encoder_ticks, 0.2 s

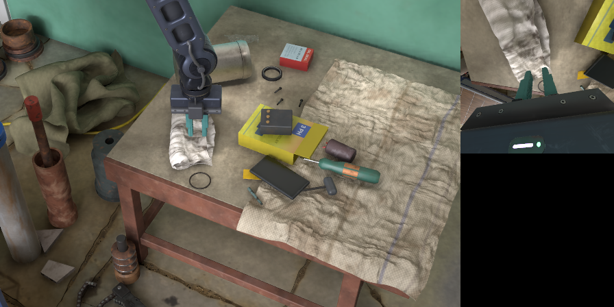R joints -5 73 -9 90 27 19 -72, 857 -102 78, -1 0 -100, 75 -66 0, 21. Camera 172 -1022 1246, 44 51 -74, 76 -65 0
1994,2884,1950,3073,2350,2262,1228,21

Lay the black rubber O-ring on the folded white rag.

2058,2878,1967,3102,2333,2233,1191,21
